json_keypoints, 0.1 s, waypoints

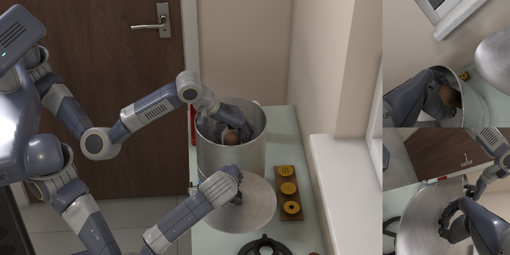R 527 -304 302, 50 2 -87, -4 100 0, 24, tips 15 27 124, 24 64 125, 7 66 125, -10 43 56, -22 41 51. L 590 -104 293, 0 0 -100, -97 24 0, 57, tips 15 -11 124, 24 -82 125, 6 -83 125, -10 -40 66, -22 -39 59. Base. Camera 161 -1295 1569, 18 70 -69, 95 -30 -5
{"right": {"points": [467.2, -305.7, 405.6, 528.1, -325.3, 301.8, 526.4, -281.8, 301.8], "thumb": [15.3, 26.5, 124.1], "index": [23.8, 64.0, 124.6], "middle": [6.6, 66.1, 124.7], "ring": [-10.0, 42.9, 55.9], "little": [-21.8, 41.4, 50.8]}, "left": {"points": [589.7, -104.5, 413.2, 552.4, -94.8, 293.3, 626.7, -113.5, 293.1], "thumb": [15.2, -10.8, 124.3], "index": [24.2, -82.2, 125.3], "middle": [6.3, -82.8, 125.4], "ring": [-10.0, -40.1, 65.8], "little": [-21.7, -39.5, 59.1]}, "base": [0.0, 0.0, 0.000]}

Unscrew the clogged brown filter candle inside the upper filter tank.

{"right": {"points": [467.0, -305.9, 406.8, 527.4, -318.5, 302.8, 526.3, -288.8, 302.8], "thumb": [15.7, 41.6, 120.1], "index": [22.7, 59.7, 124.0], "middle": [6.3, 57.1, 121.5], "ring": [-10.1, 42.5, 56.0], "little": [-21.3, 41.2, 50.9]}, "left": {"points": [590.5, -104.0, 414.2, 556.2, -85.2, 294.4, 624.5, -121.6, 294.1], "thumb": [15.4, -10.1, 124.3], "index": [24.2, -82.4, 125.3], "middle": [6.3, -82.6, 125.4], "ring": [-10.0, -40.2, 65.9], "little": [-21.4, -39.5, 58.8]}, "base": [0.0, 0.4, 0.000]}
